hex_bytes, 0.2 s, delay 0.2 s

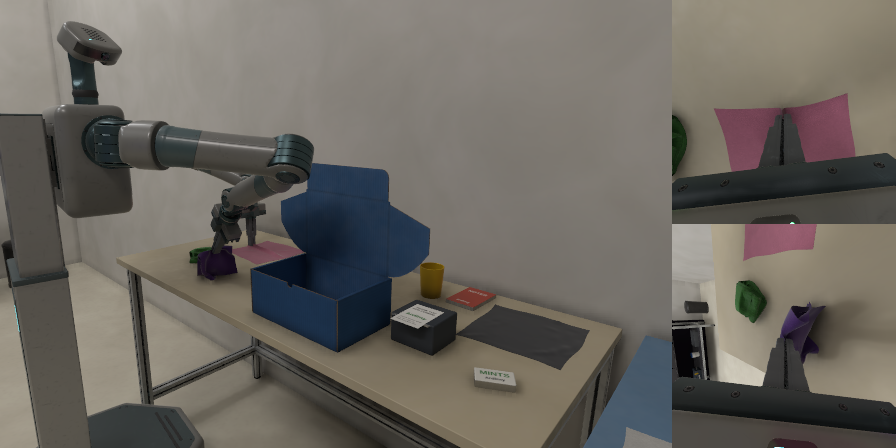R -405 423 1449, -41 76 51, 47 66 -59, 2. L -360 509 1836, 0 100 -1, 70 0 72, 2. Base. Camera 528, 0 23 97, 100 0 0

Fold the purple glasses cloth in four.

7FD921803800800800FFF800800800800800800FFF800800800
